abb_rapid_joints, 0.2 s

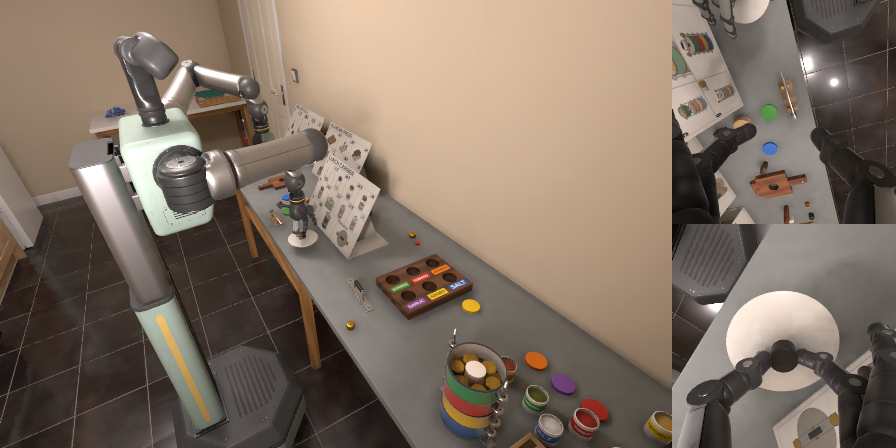R joints 90 -8 -119 85 -61 3 141, 439 90 851, 0 0 -100, 74 68 0, 20, tips 0 -20 144, 23 83 143, 0 18 146, -23 81 143. L joints 129 60 -123 130 -79 15 134, 412 300 1074, 0 0 -100, -93 37 0, 53, tips 0 36 145, 23 -101 131, 0 -35 146, -23 -103 129. Torso joints 799. Base. Camera 43 -1054 1665, 36 76 -55, 88 -47 -7
T_ROB_R: MoveAbsJ [90.0,-8.1,-119.2,84.6,-60.7,2.7,140.8], vmax, fine, tool0;
T_ROB_R: g_MoveTo 20.1;
T_ROB_R: Set_thumb [0.0,-20.0,143.9];
T_ROB_R: Set_index [23.0,83.1,142.9];
T_ROB_R: Set_middle [0.0,17.8,146.2];
T_ROB_R: Set_ring [-23.0,81.4,142.9];
T_ROB_L: MoveAbsJ [129.4,59.7,-123.4,129.6,-79.1,15.2,133.9], vmax, fine, tool0;
T_ROB_L: g_MoveTo 52.5;
T_ROB_L: Set_thumb [0.0,35.6,145.1];
T_ROB_L: Set_index [23.0,-100.9,130.7];
T_ROB_L: Set_middle [0.0,-34.6,146.3];
T_ROB_L: Set_ring [-23.0,-102.6,128.8];
Set_torso [798.7];
Set_base [0.0,0.0,0.0];

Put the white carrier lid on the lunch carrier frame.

T_ROB_R: MoveAbsJ [95.3,-4.1,-116.6,91.1,-62.8,4.9,142.4], vmax, fine, tool0;
T_ROB_R: g_MoveTo 5.5;
T_ROB_R: Set_thumb [0.0,11.2,127.1];
T_ROB_R: Set_index [23.0,79.8,144.9];
T_ROB_R: Set_middle [0.0,-26.5,117.2];
T_ROB_R: Set_ring [-23.0,77.4,144.9];
T_ROB_L: MoveAbsJ [129.3,59.6,-123.4,129.7,-79.0,15.1,134.1], vmax, fine, tool0;
T_ROB_L: g_MoveTo 52.6;
T_ROB_L: Set_thumb [0.0,36.0,145.1];
T_ROB_L: Set_index [23.0,-102.9,129.1];
T_ROB_L: Set_middle [0.0,-35.1,146.8];
T_ROB_L: Set_ring [-23.0,-102.1,129.3];
Set_base [0.0,-0.1,0.0];
